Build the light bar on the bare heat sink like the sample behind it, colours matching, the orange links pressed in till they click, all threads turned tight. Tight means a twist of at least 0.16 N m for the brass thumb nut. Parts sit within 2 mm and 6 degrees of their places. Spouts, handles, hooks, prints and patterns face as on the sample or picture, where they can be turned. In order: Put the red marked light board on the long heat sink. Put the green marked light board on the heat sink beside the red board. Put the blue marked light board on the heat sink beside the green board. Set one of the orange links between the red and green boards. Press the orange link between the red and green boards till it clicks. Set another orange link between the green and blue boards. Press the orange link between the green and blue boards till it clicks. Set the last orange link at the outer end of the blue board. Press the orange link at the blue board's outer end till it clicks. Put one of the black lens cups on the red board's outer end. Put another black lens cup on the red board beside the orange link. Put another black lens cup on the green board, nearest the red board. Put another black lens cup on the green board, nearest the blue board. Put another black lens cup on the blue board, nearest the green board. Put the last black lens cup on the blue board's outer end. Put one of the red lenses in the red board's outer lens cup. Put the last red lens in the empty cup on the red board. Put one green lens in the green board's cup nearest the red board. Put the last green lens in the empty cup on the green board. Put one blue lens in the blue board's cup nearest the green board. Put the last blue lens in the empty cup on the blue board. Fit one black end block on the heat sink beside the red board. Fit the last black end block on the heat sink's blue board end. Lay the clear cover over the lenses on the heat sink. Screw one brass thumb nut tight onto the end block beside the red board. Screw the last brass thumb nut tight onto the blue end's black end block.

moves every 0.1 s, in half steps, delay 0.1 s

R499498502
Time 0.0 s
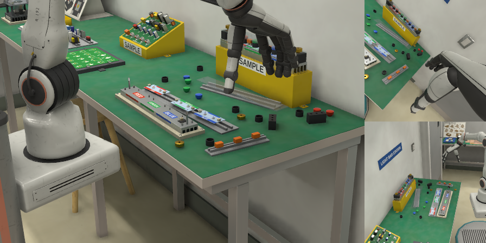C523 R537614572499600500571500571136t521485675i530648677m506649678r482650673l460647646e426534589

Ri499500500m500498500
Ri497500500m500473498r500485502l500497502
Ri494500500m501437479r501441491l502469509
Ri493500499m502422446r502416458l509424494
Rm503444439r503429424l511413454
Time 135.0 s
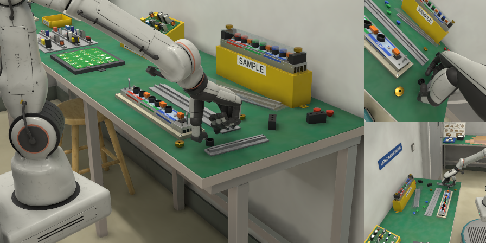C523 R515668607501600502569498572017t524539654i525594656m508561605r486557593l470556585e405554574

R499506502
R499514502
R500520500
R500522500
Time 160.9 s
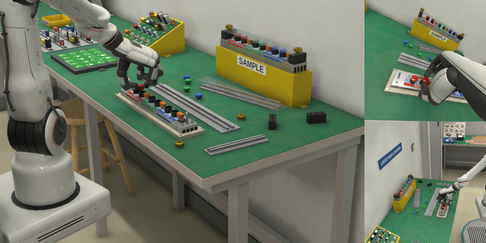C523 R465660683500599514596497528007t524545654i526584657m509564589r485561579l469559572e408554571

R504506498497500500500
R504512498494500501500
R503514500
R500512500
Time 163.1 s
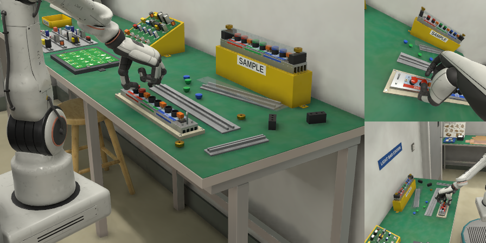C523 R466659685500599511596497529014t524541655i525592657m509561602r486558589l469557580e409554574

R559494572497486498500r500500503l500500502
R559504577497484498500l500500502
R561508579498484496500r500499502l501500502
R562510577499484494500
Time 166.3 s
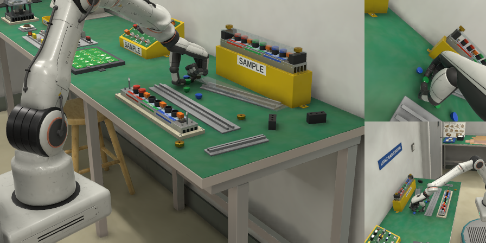C523 R501674730503600502580497559008t524544655i525585657m509561605r486557594l469555584e432571620

Rr500500496
Rt501507498i501494498m500500495r500500496l501501496
Rm500500496r500500496l501501497
Rm500500496r500501496l501501497
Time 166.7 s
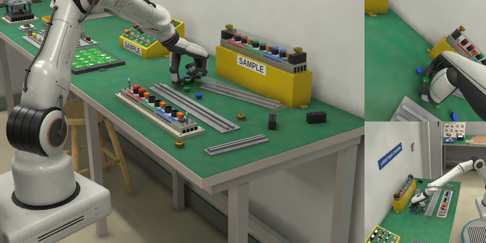C523 R501674730503600502580497559006t525546654i526585656m509562598r486557588l470557579e433571620

Rm500500496r500501496l500501497
Rm500500496r500501496l500501497
Rm500500496r500501496l500501497
R500490497m500501496r500501496l500501497
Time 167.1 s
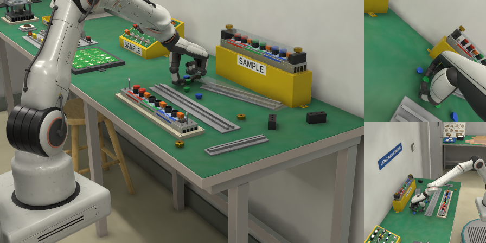C523 R501674730503600502580497559006t525546654i525585657m509562593r486558584l470558575e432571620

R499476494
R491464478m500502498r499502498l500501498
R479460452500502500500
R467464428500504500500
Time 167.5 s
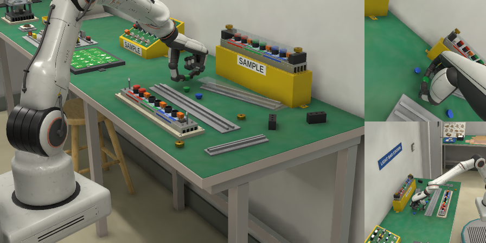C523 R500669727503600502581496559007t525546654i525585657m509563590r486559580l469559573e431569617

R461468413500504500500r500502499
R457472405499504502500
R455474403497504500500
R457476405497504500500
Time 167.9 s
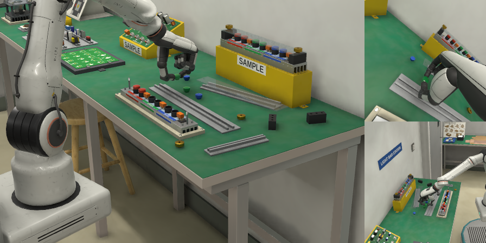C523 R492662709504600503582495557007t525546654i525585657m509564589r486561579l469560572e423560601

R456478402496504502500
R456480402498504503500
R455482403498504503500
R455488403496504502500
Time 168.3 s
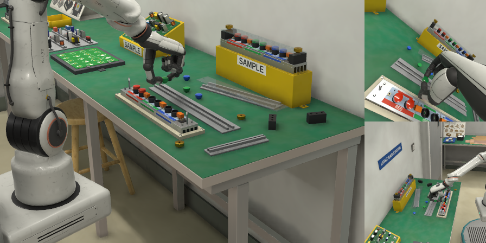C523 R482658688504600503584495554007t525546654i525585657m509564589r486561579l469560572e413555581

R459500414496504502500
R469512432
R481522456
R491522478496502502500
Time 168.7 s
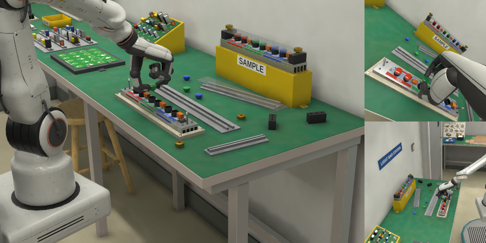C523 R474658672504600503585495552007t525546654i525585657m509564589r486561579l469560572e404555564

hold
R498502499
R498498499500500500500
hold
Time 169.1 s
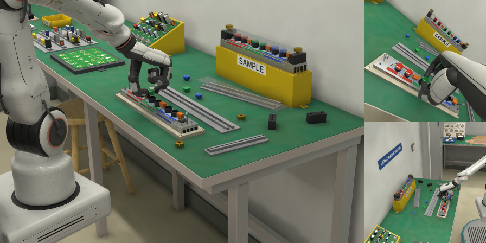C523 R473661670503600501586497552007t525546654i525585657m509564589r486561579l469560572e404555563

R501500498
R503502500
R504508498499500502500
R502514497
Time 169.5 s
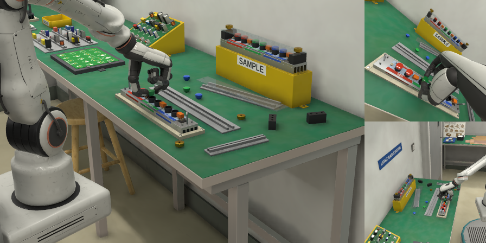C523 R473661670503600501586497552007t525546654i525585657m509564589r486561579l469560572e404555563

R501518498
R498514499
hold
hold
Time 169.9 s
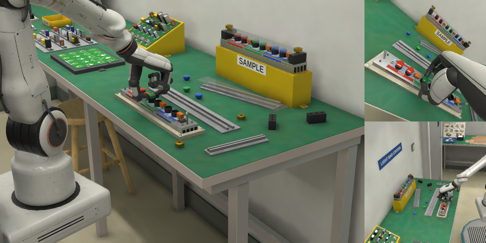C523 R473664670503600501586497552007t525546654i525585657m509564589r486561579l469560572e404555565

R501498498
hold
hold
hold
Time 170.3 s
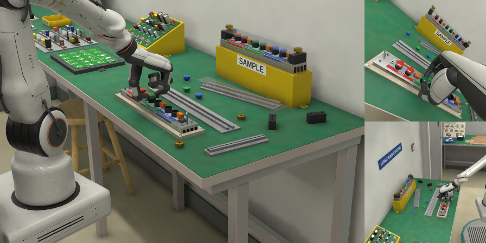C523 R473664670503600501586497552007t525546654i525585657m509564589r486561579l469560572e404555565

R500500500
hold
hold
hold
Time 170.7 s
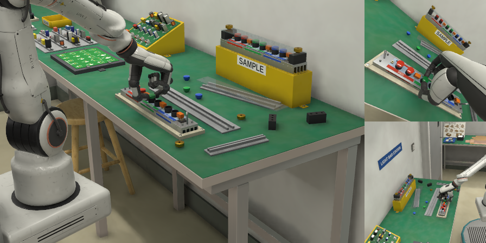C523 R473664670503600501586497552007t525546654i525585657m509564589r486561579l469560572e404555565

hold
Rt500503499i500497499
R501500498t499500500i500499500
Rt500499500i500501500
Rt500498500i500502500
Rt500498500i500502500
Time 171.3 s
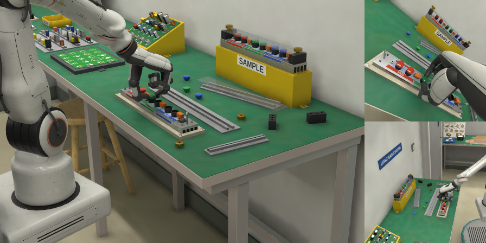C523 R474664670503600501586497552009t524544655i525586657m509564589r486561579l469560572e404555565

Rt500497500i500503500
R500500500
Rt500499500i499503500m500499506r500498505l501498504
R500496500t500501500m500499508l500498504
R501484498m500500508r500497510l501497508
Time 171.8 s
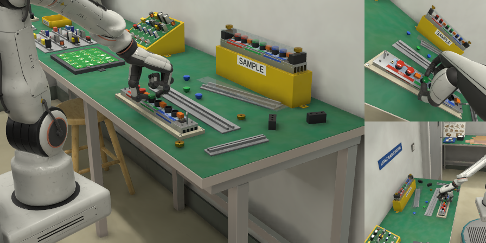C523 R474665670503600501586497552014t524541654i525589657m509563591r486561580l469559573e405555565

R501470498500502500500m500500508r500499506l500499505
R507458508500512500500m500499507r500500505l500500505
R513456520500524500500t500498500i500502499r500500503l500500502
R520468533500532500500t500497500i500503499m500500503r500500503l501500502
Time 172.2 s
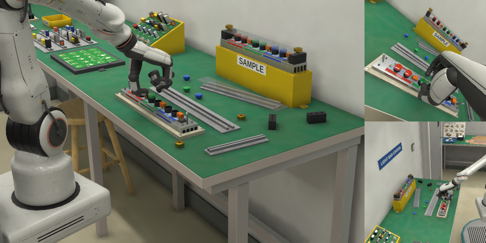C523 R474659670503600501587497548013t524543654i524591657m509562602r486558589l469557580e404555564

R524486541498536499500m500500502l501500502
R527500543498538499500r500499502l501500502
R526504542500538500500l500499502
R526506542500536500500
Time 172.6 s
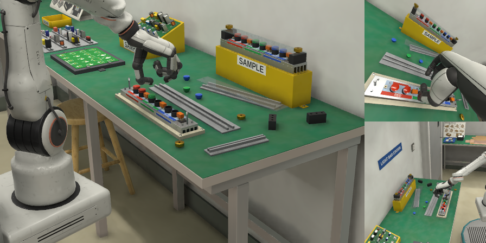C523 R479655678503600500597497524017t524540654i524594656m509562605r486558592l470557583e410554576

R526506542498536499500r500500501l500499501
R527508540498538499500
R525510539501536498500l501500500
R525510539501534498500
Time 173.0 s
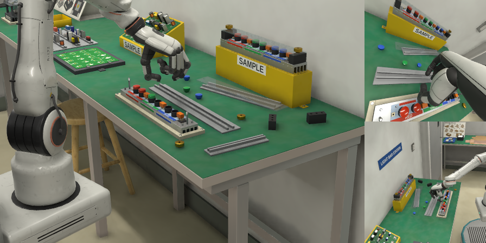C523 R485656688503600499600497495017t524540654i524594656m509562605r486557594l469555585e416557594

R525510539498536499500
R525512539498536499500
R525512539501536498500
R524512538501536498500
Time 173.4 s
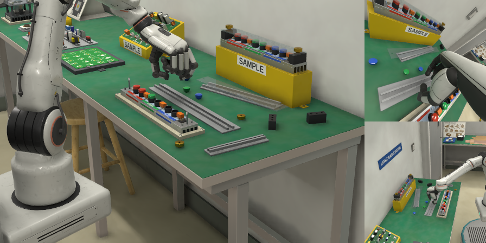C523 R490659697504600497595496468017t524540654i524594656m509562605r486557594l470556584e422564611

R525514536500536500500
R525518536500534500500
R523522532500534500500
R518524526500528500500
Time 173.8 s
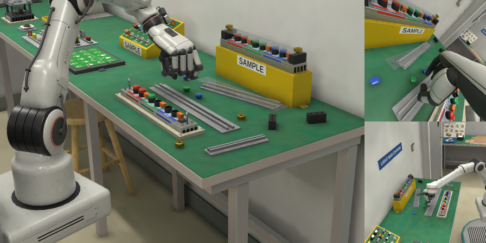C523 R496662705503600497582495443017t524540654i524594656m509562605r486557594l470556584e429575627

R514524518501520498500
R507514508501510498500
hold
hold
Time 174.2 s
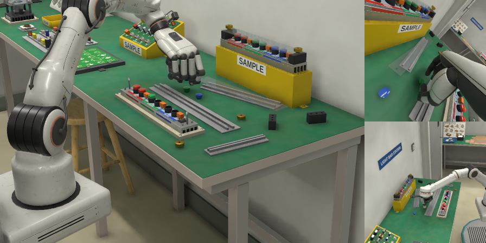C523 R499667710503600496572495430017t524540654i524594656m509562605r486557594l470556584e433585637

hold
hold
hold
R501496496
hold
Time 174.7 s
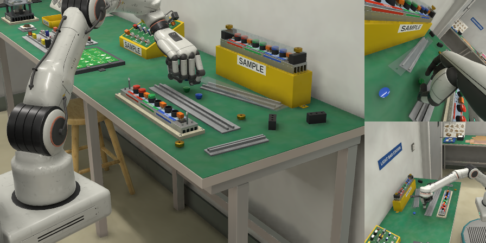C523 R499667710503600496572495431017t524540654i524594656m509562605r486557594l470556584e433585637

hold
hold
R501504498
R503512500502502501500
R503522500
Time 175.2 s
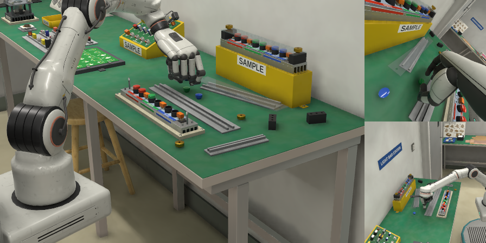C523 R499668710503600496572495431017t524540654i524594656m509562605r486557594l470556584e433585636

R501524498502500501500
R501520498
R501512498t500503500i500498500
Rt500505500i500495500
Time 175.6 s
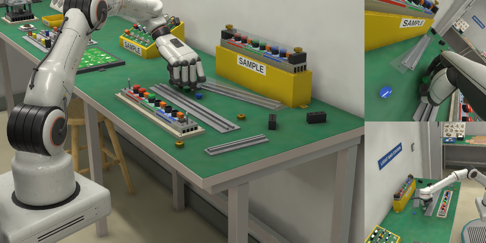C523 R499673710502600497572496430017t524540654i524594656m509562605r486557594l470556584e434586637

R498502499
Ri501495500
R500502497t500501500i501495500
Rt500501500i501495500
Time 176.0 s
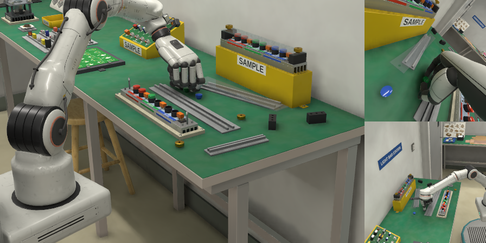C523 R499673710502600497572496430009t524544654i525588656m509562605r486557594l470556584e434586638

Rt500502500i500495500
Rt500500499i500499499
R500498497t500502498i500498498m500500498r500500497l500500498
R500496497t501504498i501496497m500499495r500500496l501500496
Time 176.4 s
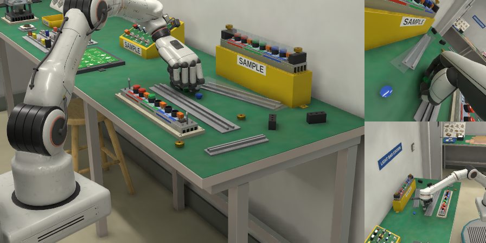C523 R499674710502600497572496430008t524544654i525586657m509562605r486557594l470556584e434586638

R498484496500498500500r500500496
R497470490500494500500t501506499i501495499m500500495r500500496l501501496
R490462473500482500500m500500495r500500496l501501496
R481462453500472500500r500500496
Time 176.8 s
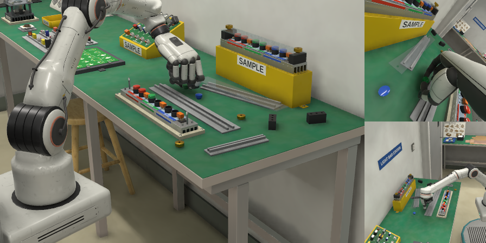C523 R499670709503600497574496433006t525546654i526585656m509561599r486557589l470556580e433584636

R473466442500466500500i501494497m500500496r499501496l500501497
R474472438500464500500t500505498m500500496r499501496l500501497
R474476438500464500500
R473478437500464500500i500494498m500501496r500501496l500501497
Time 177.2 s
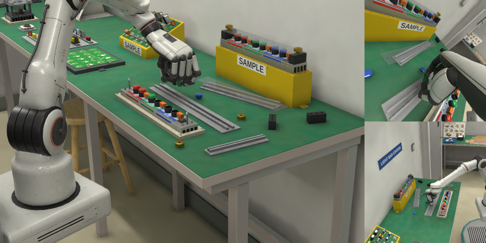C523 R493664697503600498589496455006t525546654i526585656m509561593r486558584l470558575e426569619

R471478436500464500500
R473478437500464500500
R474480435500464500500m500502498r500502499l500501499
R474482435499464502500
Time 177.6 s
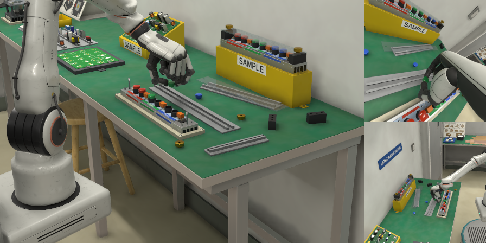C523 R487659684504600499598496482007t525546654i525585656m509562590r486558581l469559573e418558598

R474484435499464502500
R474488438500464500500r499502499
R473496437500464500500
R476504439500466500500
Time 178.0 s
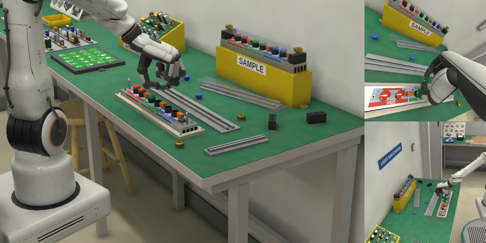C523 R481657670504600500599496510007t525546654i525585656m509564589r486561580l469559572e410554576

R481514453500474500500
R489520472499484502500
R495514486499492502500
hold
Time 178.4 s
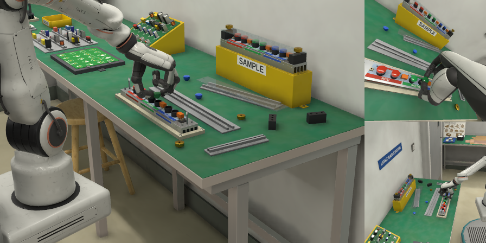C523 R478660661503600500596497527007t525546654i525585656m509564589r486561580l469560572e404555563

hold
hold
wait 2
R500500500
R502502501
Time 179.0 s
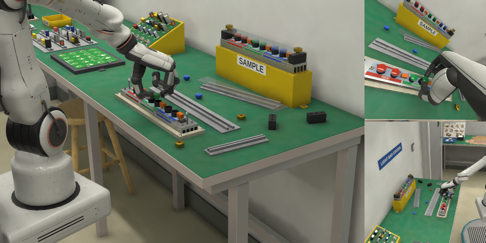C523 R478660661503600500596497528007t525546654i525585656m509564589r486561580l469560572e403555562

hold
hold
hold
R501506498
R504512498500500497500
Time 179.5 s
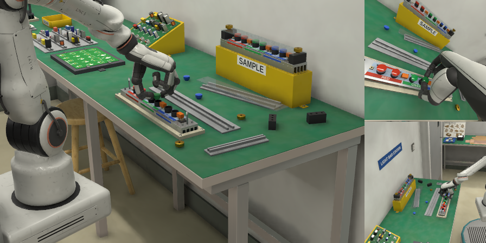C523 R478661661503600500596497528007t525546654i525585656m509564589r486561580l469560572e403555563

R504516498
R503516500
R500510500
hold
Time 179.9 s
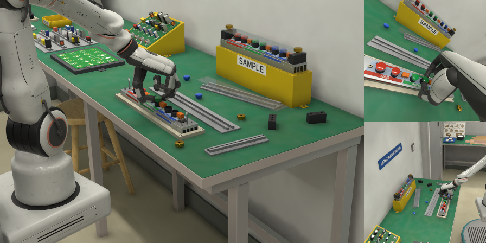C523 R479664661504600500596496528007t525546654i525585656m509564589r486561580l469560572e404555564

hold
hold
R501500498t500503499i500497499
R501502498t499500500i500499500
Rt500499500i500501500
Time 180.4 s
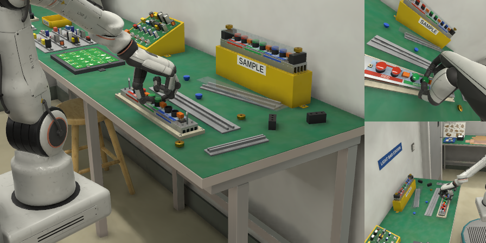C523 R479664661504600500596496528008t524545654i525585657m509564589r486561580l469560572e404555565

Rt500498500i500502500
Rt501498500i500503500
Rt500497500i499503500
hold
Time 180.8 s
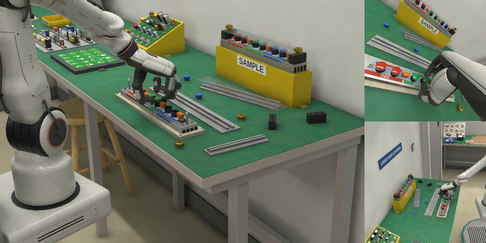C523 R479665661504600500596496528011t525543654i525587657m509564589r486561580l469560572e404555565

Rt499500500i500503500m500498507r500497504l501497504
R500496500t500501500i500502500m500497510r500496506l500498504
R500484500m500498512r500497510l501497508
R502470504t500499501i499502500m500500509l501499505
R510464530t500497501i499503500m500501506r500499505
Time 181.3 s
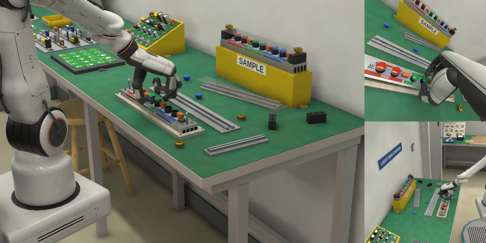C523 R479663662505600500596496528012t524542654i525591657m509561599r486557586l469557577e404555564

R519466562r500500503l501500502
R525480586t500498500m499500502r500500503l500500502
R529492602r500500503l500500502
R529504604r500500502l500500503
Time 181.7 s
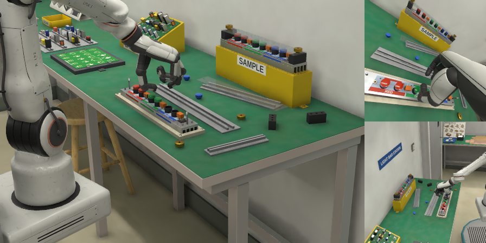C523 R482657673504600500596496527017t524540655i524594657m509562605r486557592l470556582e409554573

R529506604
R528506606
R529506607
R531508606
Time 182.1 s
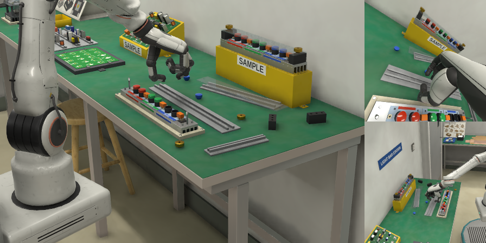C523 R488658696504600498596497528017t524539655i524594657m508562605r486557594l469556584e418557594

R531508606506498499500
R531508606
R529510604
R527518598
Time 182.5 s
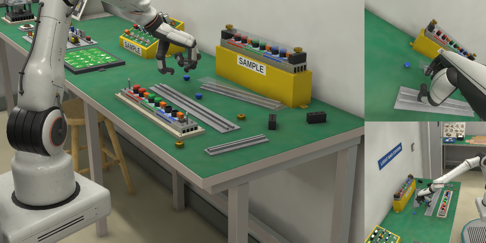C523 R495660720503600499596497528017t524539655i524594657m508562605r486557594l469556585e425566614

R522524584
R515526556
R510522530
R506512512
